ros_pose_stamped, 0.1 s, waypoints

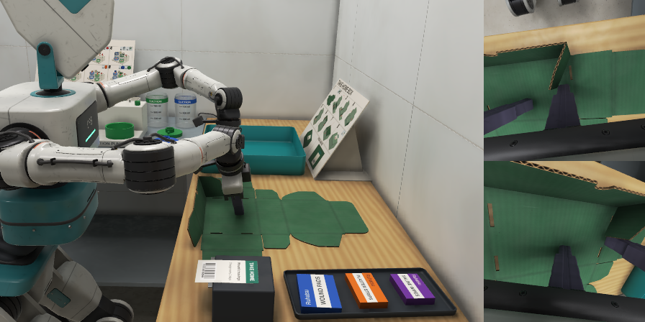R 519 12 17, 17 43 -89, 0 90 43, 0. L 492 105 36, 0 -11 -99, 2 99 -11, 0. Camera 431 -1148 564, 7 94 -33, 100 -7 3
right_pose: {position: {x: 0.5195, y: 0.0118, z: 0.0168}, orientation: {x: 0.021, y: 0.972, z: 0.221, w: 0.083}}
right_gripper: {position: 0.0000}
left_pose: {position: {x: 0.4918, y: 0.1051, z: 0.0357}, orientation: {x: 0.009, y: 0.999, z: -0.053, w: 0.001}}
left_gripper: {position: 0.0000}

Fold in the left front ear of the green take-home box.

right_pose: {position: {x: 0.5127, y: 0.0126, z: 0.0019}, orientation: {x: 0.020, y: 0.974, z: 0.215, w: 0.070}}
left_pose: {position: {x: 0.5268, y: 0.1341, z: 0.0358}, orientation: {x: 0.009, y: 0.997, z: -0.071, w: 0.001}}
